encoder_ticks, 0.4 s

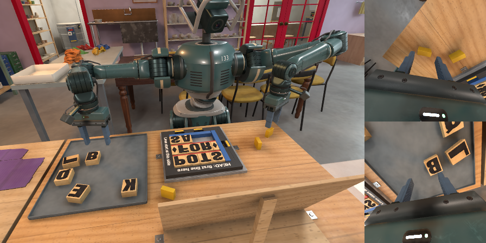R joints 111 86 -101 106 -86 99 30, 374 -454 84, 0 1 -100, -18 -98 -1, 62. L joints 126 56 -120 132 -75 78 -76, 328 208 68, 0 0 -100, 57 -82 0, 52. Torso joints 317. Base. Camera 978 -230 482, -86 10 -50, 13 99 -2
3307,3030,903,3253,1073,3175,2392,62,3479,2689,686,3555,1195,2939,1187,52,317,0,0,2048

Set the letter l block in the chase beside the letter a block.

3271,3034,918,3062,1033,3165,1926,62,3479,2689,686,3555,1195,2939,1187,52,317,0,0,2048
